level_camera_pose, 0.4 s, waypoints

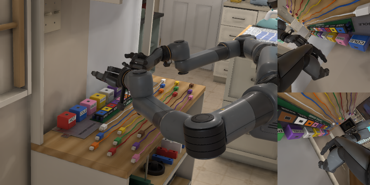R -10 439 1559, -98 -9 15, -18 45 -87, 10, tips 17 27 122, 25 63 123, 6 44 74, -13 40 66. L -102 439 1347, -91 -8 41, -36 -36 -86, 10, tips 17 -27 122, 25 -63 123, 6 -44 74, -13 -40 66. Base. Camera 607, 3 34 94, 100 -8 0
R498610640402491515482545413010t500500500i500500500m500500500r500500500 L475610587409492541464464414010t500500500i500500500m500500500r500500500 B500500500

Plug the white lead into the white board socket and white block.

R501613638406489467505589454018t500496501i500507501m500500501r500500501 L479613588443485581462418458018t500504501i500494501m500500501r500500501
